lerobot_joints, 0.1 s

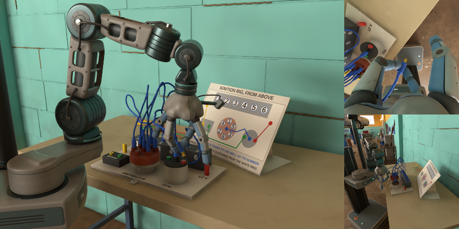R joints -46 73 5 110 -11 73 125, 452 7 189, -9 11 -99, -79 -61 1, 9, tips 0 -14 155, 98 0 155, 0 14 157, -98 0 156. Torso joints 575. Base. Camera 306 -871 529, 14 95 -27, 99 -15 -2
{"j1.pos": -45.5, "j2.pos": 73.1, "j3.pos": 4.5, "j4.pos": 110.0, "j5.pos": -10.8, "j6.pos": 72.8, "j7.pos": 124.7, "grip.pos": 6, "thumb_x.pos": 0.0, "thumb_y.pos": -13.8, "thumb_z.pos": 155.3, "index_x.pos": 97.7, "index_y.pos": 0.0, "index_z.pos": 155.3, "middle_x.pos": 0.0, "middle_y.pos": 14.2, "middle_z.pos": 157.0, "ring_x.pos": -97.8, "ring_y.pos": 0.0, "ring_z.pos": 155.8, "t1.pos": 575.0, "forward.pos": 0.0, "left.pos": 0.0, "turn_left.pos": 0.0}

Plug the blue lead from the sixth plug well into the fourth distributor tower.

{"j1.pos": -46.3, "j2.pos": 70.0, "j3.pos": 6.5, "j4.pos": 107.7, "j5.pos": -11.7, "j6.pos": 72.6, "j7.pos": 126.8, "grip.pos": 0, "thumb_x.pos": 0.0, "thumb_y.pos": 2.8, "thumb_z.pos": 145.5, "index_x.pos": 98.2, "index_y.pos": 0.0, "index_z.pos": 155.1, "middle_x.pos": 0.0, "middle_y.pos": -12.8, "middle_z.pos": 139.3, "ring_x.pos": -97.3, "ring_y.pos": 0.0, "ring_z.pos": 156.1, "t1.pos": 575.0, "forward.pos": -15.4, "left.pos": 0.3, "turn_left.pos": -2.3}
